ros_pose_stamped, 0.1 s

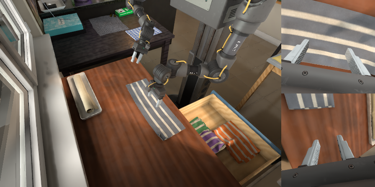R 364 -203 910, 58 16 -80, 82 -3 58, 40. L 418 123 852, 18 -1 -98, -5 -100 0, 85. Camera 783 602 1606, -32 -57 -76, -86 51 -1
right_pose: {position: {x: 0.3638, y: -0.2029, z: 0.9100}, orientation: {x: 0.664, y: 0.679, z: 0.272, w: 0.158}}
right_gripper: {position: 0.0402}
left_pose: {position: {x: 0.4183, y: 0.1234, z: 0.8520}, orientation: {x: 0.996, y: -0.027, z: 0.089, w: 0.003}}
left_gripper: {position: 0.0851}

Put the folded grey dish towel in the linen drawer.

right_pose: {position: {x: 0.3638, y: -0.2028, z: 0.9100}, orientation: {x: 0.664, y: 0.679, z: 0.272, w: 0.158}}
left_pose: {position: {x: 0.4203, y: 0.1233, z: 0.8373}, orientation: {x: 0.996, y: -0.027, z: 0.086, w: 0.001}}
